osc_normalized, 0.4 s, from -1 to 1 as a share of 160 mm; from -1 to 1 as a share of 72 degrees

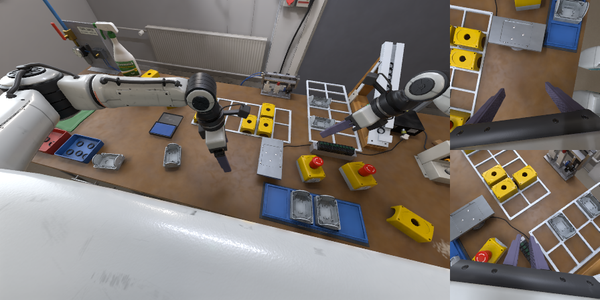R 574 -282 107, 22 28 -93, 70 -71 -5, 22. L 408 73 92, 5 -19 -98, -96 -30 0, 110. Base. Head 13 57. Camera 138 15 547, 53 12 -84, 22 -98 0

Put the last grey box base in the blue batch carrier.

[0.463, -0.358, -0.010, -0.007, -0.068, -0.438, 0.65, 0.022, 0.593, 0.010, -0.003, -0.002, 0.008, -0.71, 0.000, 0.000, 0.000, 0.000, 0.000]
